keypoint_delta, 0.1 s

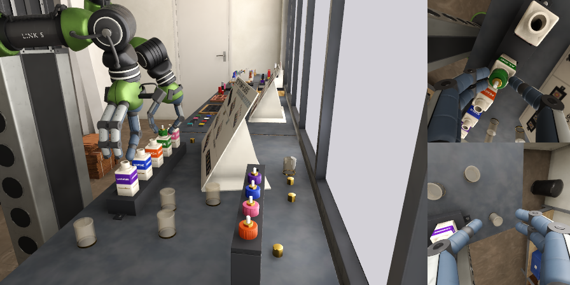R -187 195 541, -7 90 -43, -17 -43 -89, 52, tips 0 -35 145, 12 34 146, -12 34 146. L -169 250 906, -21 98 -6, 95 22 24, 30, tips 0 24 145, 12 -22 146, -12 -24 147. Base. Camera 377, -1 32 95, 100 2 0

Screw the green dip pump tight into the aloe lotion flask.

R500500500501502504499498496t500500500i500500500m500500500 L491499515504501504533500444t500502500i500498500m500499500 B500500500
